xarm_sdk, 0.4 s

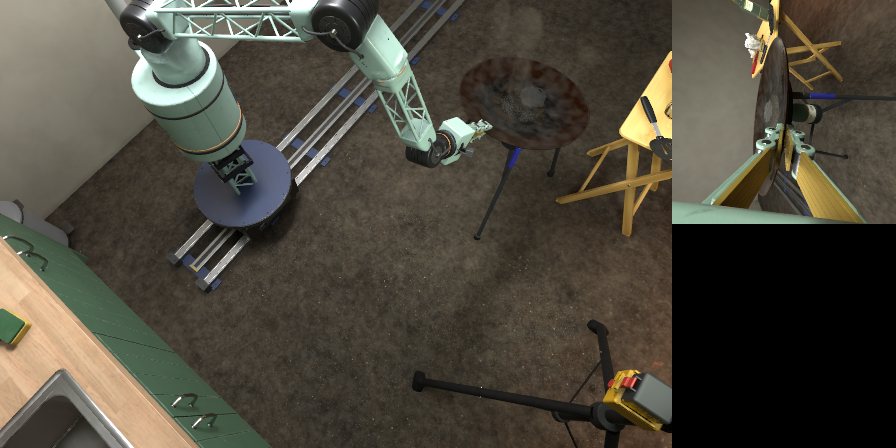R 724 -748 772, 88 1 -47, -47 -2 -88, 4. Base. Camera -123 -1192 1981, 18 37 -91, 78 -61 -10
arm.set_servo_cartesian([724.4, -748.0, 772.3, -118.2, -0.8, -89.1])
arm.set_gripper_position(18)
base.move(0.0, 0.0, 0.0)

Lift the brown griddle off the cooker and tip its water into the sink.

arm.set_servo_cartesian([720.3, -746.7, 774.6, -117.8, -0.2, -89.4])
arm.set_gripper_position(0)
base.move(0.1, 0.0, 0.0)
